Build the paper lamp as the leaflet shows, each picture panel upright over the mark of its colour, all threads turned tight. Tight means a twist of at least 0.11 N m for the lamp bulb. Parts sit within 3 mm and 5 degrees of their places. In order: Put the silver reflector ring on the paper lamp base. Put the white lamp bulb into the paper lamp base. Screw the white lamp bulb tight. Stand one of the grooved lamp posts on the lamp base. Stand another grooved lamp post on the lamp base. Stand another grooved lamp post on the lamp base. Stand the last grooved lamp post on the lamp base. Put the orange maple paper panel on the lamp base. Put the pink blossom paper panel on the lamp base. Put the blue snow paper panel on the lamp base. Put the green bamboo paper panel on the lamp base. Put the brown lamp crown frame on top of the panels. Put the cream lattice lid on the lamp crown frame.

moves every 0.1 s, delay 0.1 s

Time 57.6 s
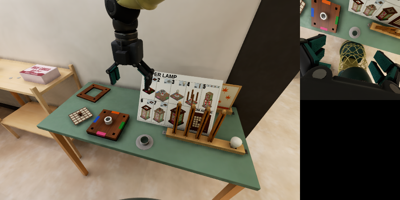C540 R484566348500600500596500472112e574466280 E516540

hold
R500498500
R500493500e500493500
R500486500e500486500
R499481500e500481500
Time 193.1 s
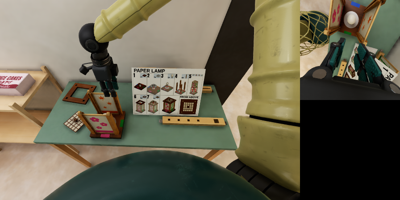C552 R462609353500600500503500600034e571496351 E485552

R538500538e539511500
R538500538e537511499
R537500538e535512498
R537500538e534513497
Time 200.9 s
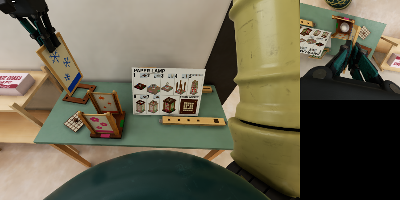C552 R422560346501600501400501508004e542489346 E485552

R500542499500495501500e497517514
R501533501500497500500e498513511
R501522500
R500511499
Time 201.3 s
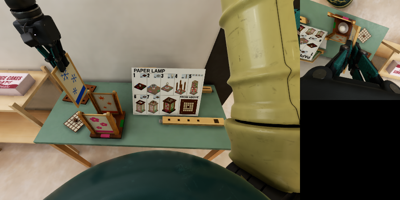C552 R422575345500600500400500503004e541495350 E485552

hold
hold
hold
hold
R499502500
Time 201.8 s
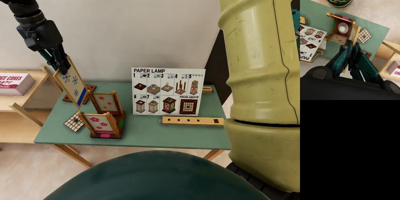C552 R422575345500600500400500503004e541495351 E485552

R499504500
R499506499
R499506499
R500505499
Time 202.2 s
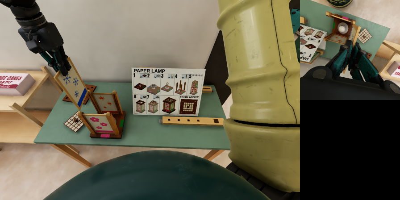C552 R422578345500600501400500503004e540495351 E485552

R500505499
R500505500
R500506500
R500506500
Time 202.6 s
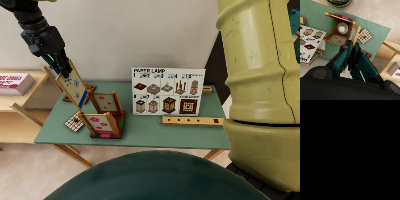C552 R422580345500600501400500503004e540496351 E485552

R500505500
R500505500
R500505499
R499503499
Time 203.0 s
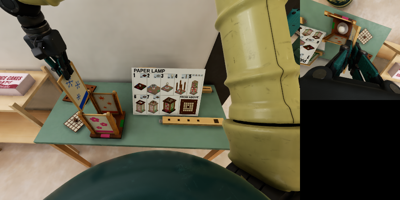C552 R422582345500600501400500503004e539497352 E485552

R499501500
hold
hold
R501512500e500507505
R501525500e498512508
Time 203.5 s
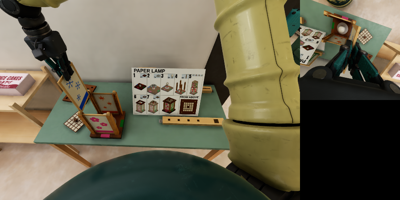C552 R422583345500600501400500503004e539498353 E485552

R500535500
R500538500500500501500
R501540499e494516509
R502540499e494517510
